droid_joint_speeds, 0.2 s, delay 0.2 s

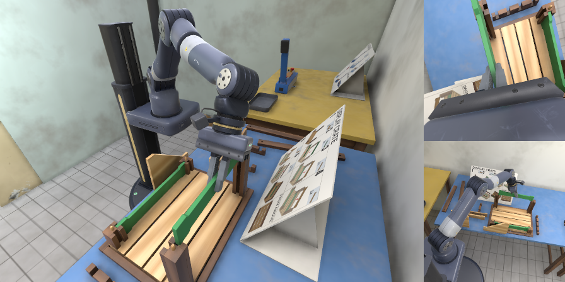R joints 33 57 41 -25 68 -115, 578 -440 960, -1 -46 -89, -100 2 0, 9. Torso joints 460. Base. Camera 735 -723 1293, -41 72 -56, 88 48 -3

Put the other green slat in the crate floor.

[0.01, 0.03, -0.03, 0.00, -0.01, -0.01, 1.00, 0.000, 0.000, 0.000, 0.00]
